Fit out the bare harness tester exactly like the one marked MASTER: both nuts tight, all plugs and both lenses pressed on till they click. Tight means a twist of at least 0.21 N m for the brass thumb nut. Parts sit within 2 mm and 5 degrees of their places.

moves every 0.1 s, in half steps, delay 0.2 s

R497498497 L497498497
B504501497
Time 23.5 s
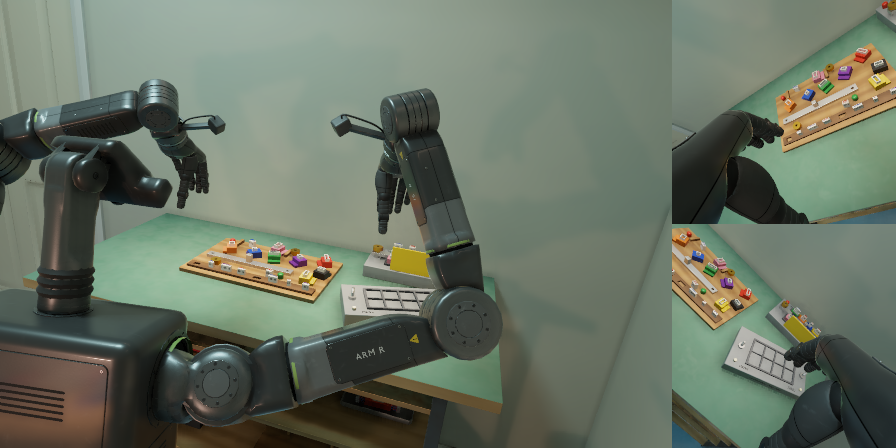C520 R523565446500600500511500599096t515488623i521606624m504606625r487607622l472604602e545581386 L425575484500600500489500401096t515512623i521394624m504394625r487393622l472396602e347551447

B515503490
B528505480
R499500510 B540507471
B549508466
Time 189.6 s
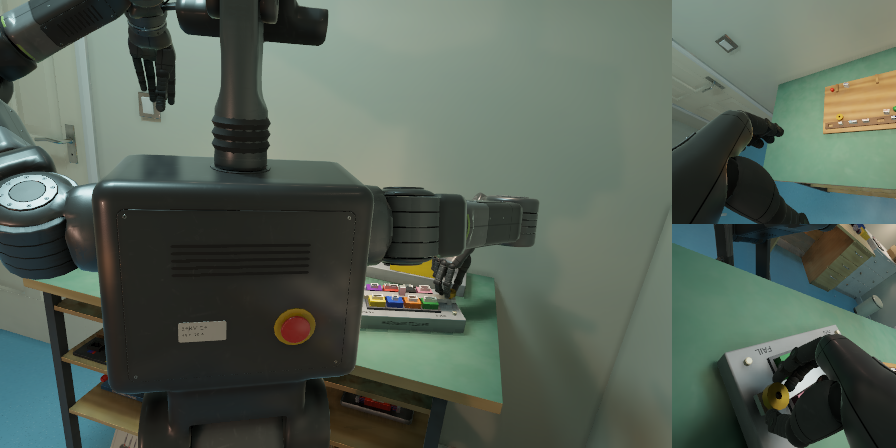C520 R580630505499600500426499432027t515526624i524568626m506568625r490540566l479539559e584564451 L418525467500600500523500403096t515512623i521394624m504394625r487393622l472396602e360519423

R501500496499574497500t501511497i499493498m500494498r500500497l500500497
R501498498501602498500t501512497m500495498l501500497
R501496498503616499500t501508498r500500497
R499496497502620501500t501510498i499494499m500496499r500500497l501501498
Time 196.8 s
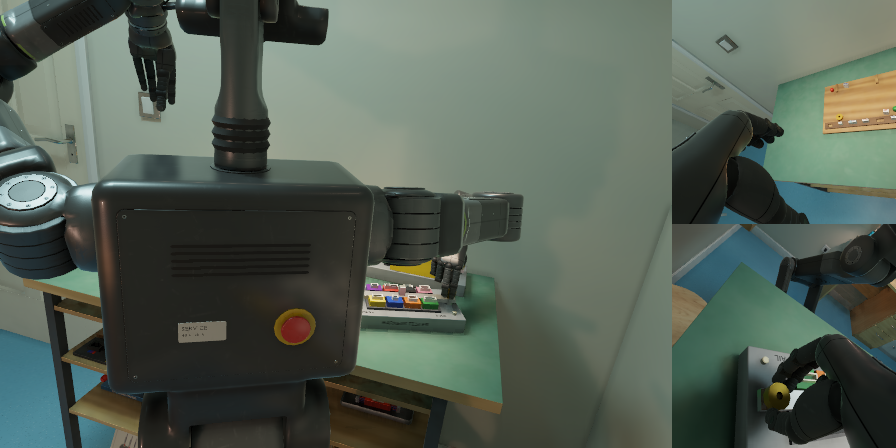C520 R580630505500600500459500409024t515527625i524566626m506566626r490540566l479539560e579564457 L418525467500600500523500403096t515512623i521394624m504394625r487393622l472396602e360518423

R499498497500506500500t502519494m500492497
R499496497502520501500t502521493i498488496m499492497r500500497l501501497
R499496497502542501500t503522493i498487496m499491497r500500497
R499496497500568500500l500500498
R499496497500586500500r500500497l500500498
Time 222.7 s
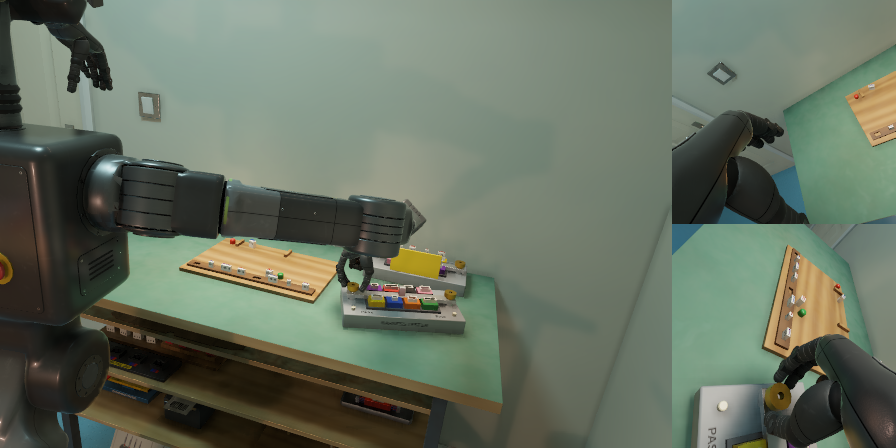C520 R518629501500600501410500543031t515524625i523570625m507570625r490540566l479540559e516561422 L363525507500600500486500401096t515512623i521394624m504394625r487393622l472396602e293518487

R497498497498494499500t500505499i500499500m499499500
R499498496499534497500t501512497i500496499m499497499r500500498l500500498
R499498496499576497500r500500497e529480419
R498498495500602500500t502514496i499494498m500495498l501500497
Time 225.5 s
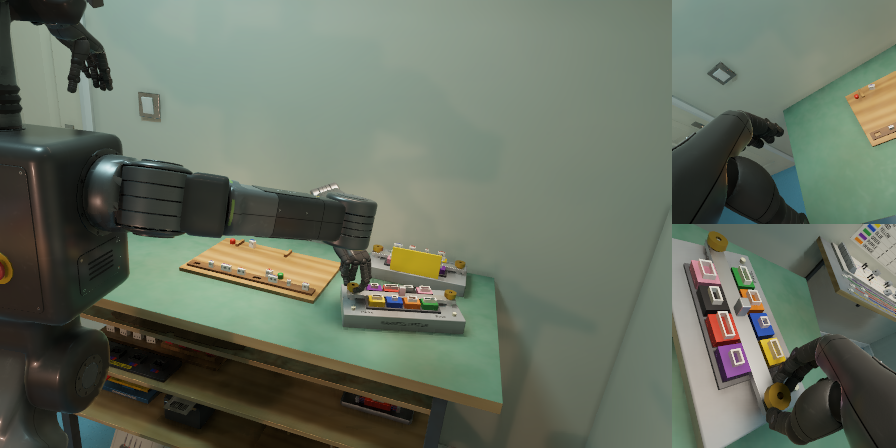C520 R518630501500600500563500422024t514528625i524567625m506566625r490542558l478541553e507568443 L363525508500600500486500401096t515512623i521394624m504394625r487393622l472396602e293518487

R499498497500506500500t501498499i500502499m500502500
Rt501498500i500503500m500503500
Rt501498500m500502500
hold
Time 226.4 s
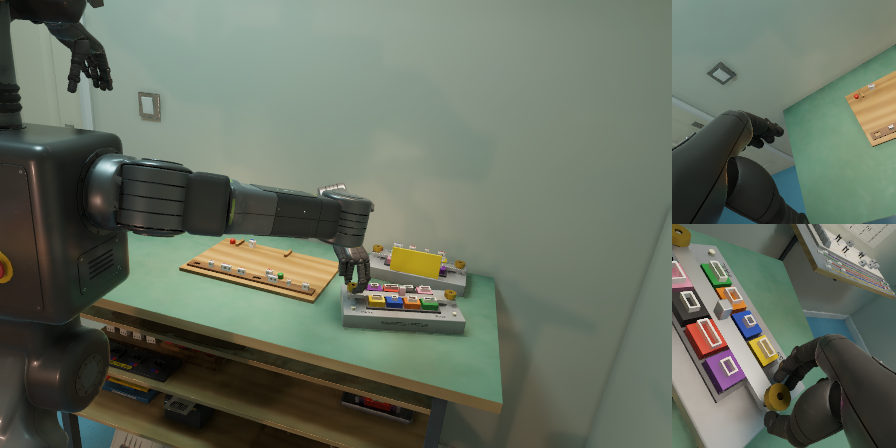C520 R518630501500600500551500414031t515524625i524570626m506569625r490542558l478540553e505568447 L363525507500600500486500401096t515512623i521394624m504394625r487393622l472396602e293518487

Rr500500502l501500503
Rr500500502l500500502
Rr500500502l500499503
R498498499500486500500r500500502l500500502
R498498499500468500500r500499501l501500501
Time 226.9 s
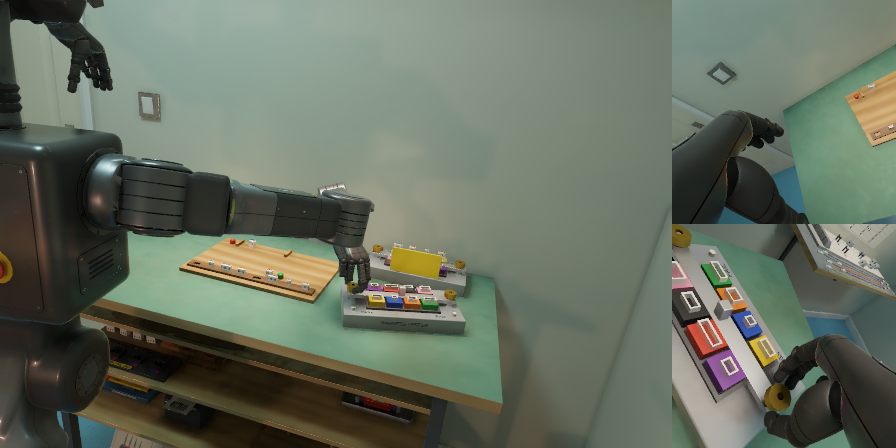C520 R518629501500600500551500414031t515524625i524570626m506570625r490541564l479540558e504568447 L363525507500600500486500401096t515512623i521394624m504394625r487393622l472396602e293518487

R499496497500434500500r500499501
R499496497501402498500
R499496497501384498500
R497498497500378500500e541472413
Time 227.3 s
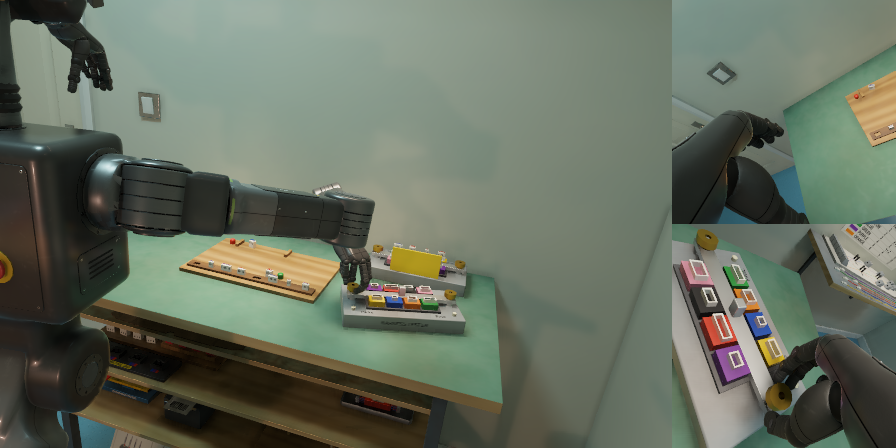C520 R518630502500600500569500428031t515524625i524570626m506570625r490541565l479539559e507567444 L363525508500600500486500401096t515512623i521394624m504394625r487393622l472396602e293518487

R497498497500376500500
R497498497500378500500
R497496497500378500500
R499496497500380500500
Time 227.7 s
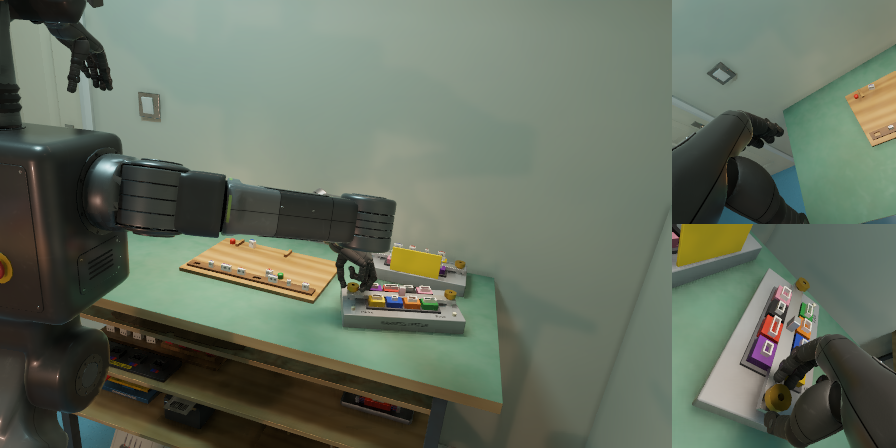C520 R518630501500600500600500501031t515524625i523570626m506570625r490540566l479539559e514562427 L363525507500600500486500401096t515512623i521394624m504394625r487393622l472396602e293518487

R499496497502390501500
R501496498502402501500
R501496498501412503500
R500496500501424503500
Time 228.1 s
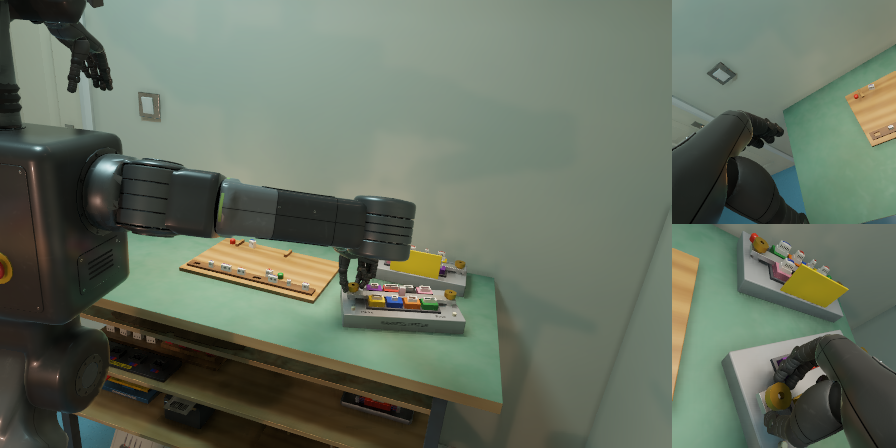C520 R518630501501600499568500573031t515524625i523570626m506570625r490540566l479539559e518557409 L363525507500600500486500401096t515512623i521394624m504394625r487393622l472396602e293518487

R501496503502434501500
R502496501502438501500
R502496501500438500500
R502496501500436500500
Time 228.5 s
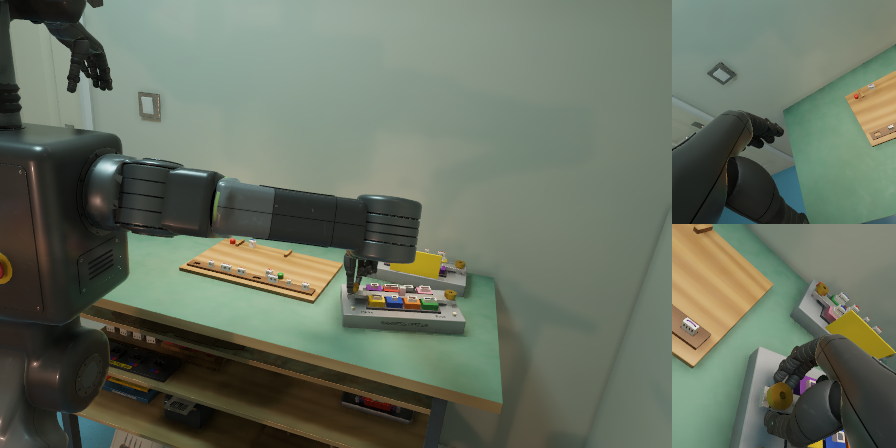C520 R518630501500600500519500598031t515524625i524570626m506570625r490540566l479539559e518555403 L363525507500600500486500401096t515512623i521394624m504394625r487393622l472396602e293518487

R499498502500436500500
R498498499502434501500
R497498501502428501500e498510542
R497498501500414500500
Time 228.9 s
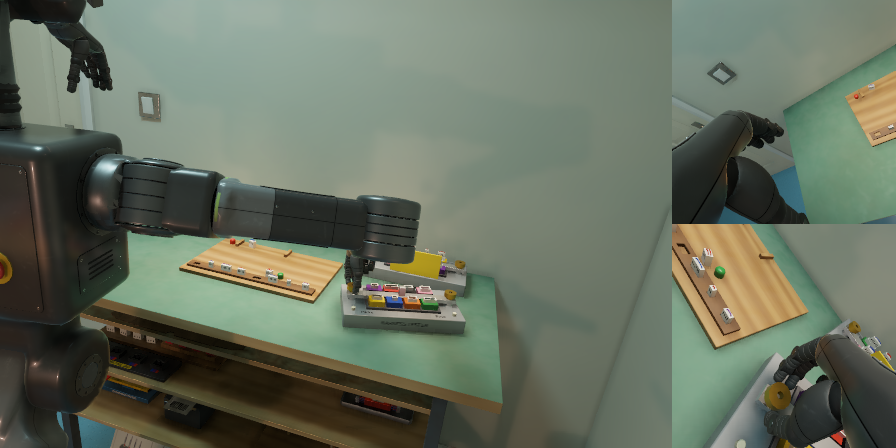C520 R518629501500600499477501597031t515524625i524570626m506570625r490540566l479539559e518556405 L363525507500600500486500401096t515512623i521394624m504394625r487393622l472396602e293518487

R497496503501402498500
R497498501500390500500
R498498499500388500500t500504500i500497500m500498500
R498496499500408500500i500495500m500495500
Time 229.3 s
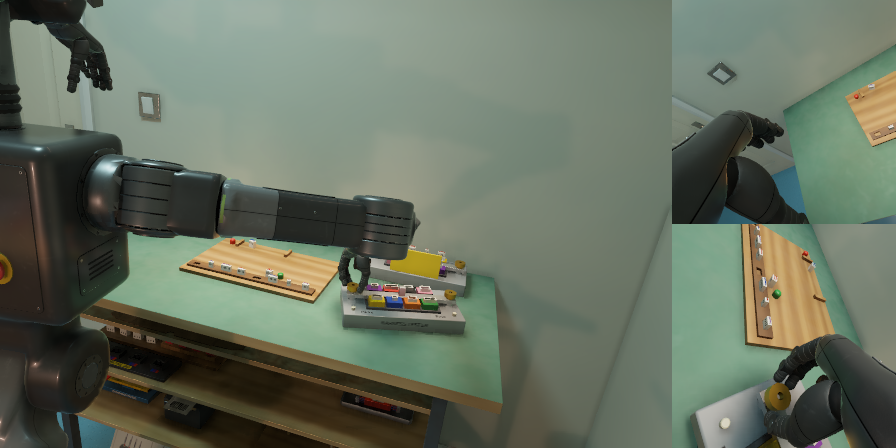C520 R518629501501600500428500570031t515524625i524570626m506570625r490540566l479539559e517559416 L363525507500600500486500401096t515512623i521394624m504394625r487393622l472396602e293518487

R498496499498442499500t500502500i500499500m501500500
R499498497498486499500t500506498i500497499m500498499e493496521
R499498497499524497500t501513496i499495498m500496498r500500497l500500498
R499498496499568497500t501519494i499491497m499492497l500500497
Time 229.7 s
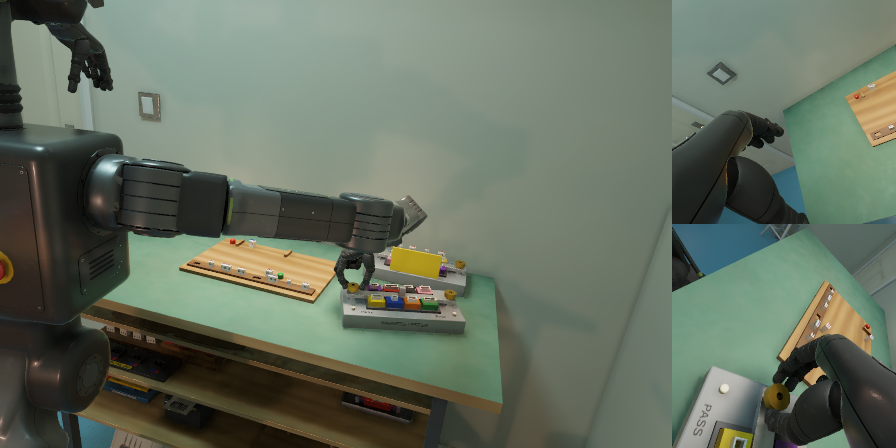C520 R518629501499600501401499516026t515526625i524567626m506567625r490540566l479539559e512564434 L363525508500600500486500401096t515512623i521394624m504394625r487393622l472396602e293518487

R497498497500600500500t502512497i499494499m500496499r500500497
R497496497502612501500t503514497i499494499m500496499r500500497l501500497
R497496497502608501500t503515496i499493498m500495499r500500497
R494496498502596501500t503517495i499491497m500494498l501501498
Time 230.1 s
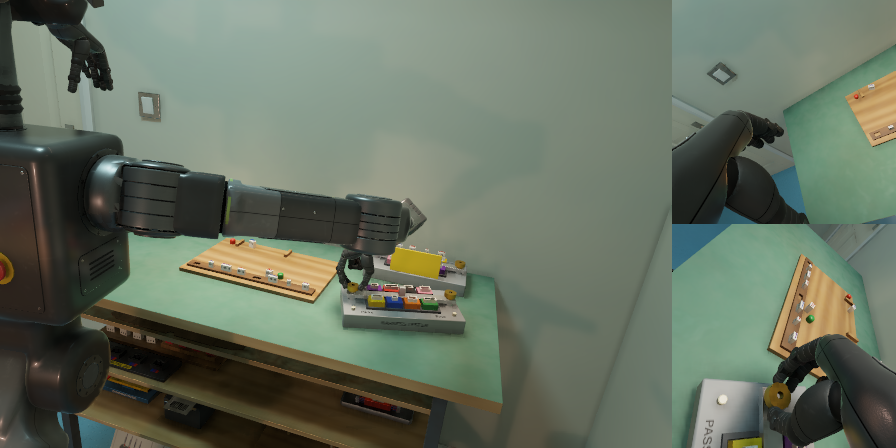C520 R519630501501600500414501551022t514529623i524566625m506566624r490540563l479539557e516561423 L364525507500600500486500401096t515512623i521394624m504394625r487393622l472396602e293518487

R494498498500580500500r500500497l500500498
R496498499500570500500t504517495i499490498m500493498l500500498
R496498499501566498500r500501497l500500498
R496498499503564499500
